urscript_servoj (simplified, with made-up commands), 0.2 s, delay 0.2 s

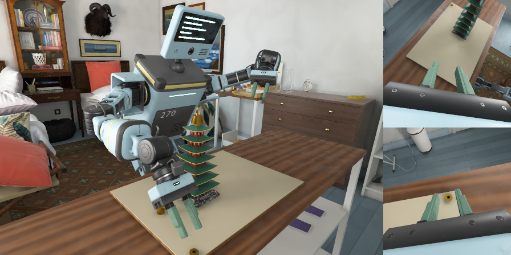R joints 111 48 -83 59 -103 46 11, 757 -456 82, 66 1 -75, 3 -100 1, 35. L joints 144 49 -91 103 -60 62 -15, 533 122 313, 23 -63 -74, -94 -35 0, 37. Torso joints 362. Base. Camera 1113 -774 477, -72 64 -29, 66 75 2
right: servoj([1.9404, 0.8457, -1.4493, 1.0211, -1.8034, 0.8111, 0.1955])
right: rq_move(174)
left: servoj([2.5159, 0.8511, -1.5891, 1.7899, -1.0535, 1.0843, -0.2629])
left: rq_move(170)
set_torso([0.362])
set_base([0.000, 0.000, 0.0000])

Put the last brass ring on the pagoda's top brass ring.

right: servoj([1.9040, 0.8159, -1.4453, 0.9665, -1.7972, 0.7676, 0.1706])
left: servoj([2.5151, 0.8511, -1.5888, 1.7892, -1.0526, 1.0842, -0.2640])
set_base([0.000, 0.000, -0.0001])
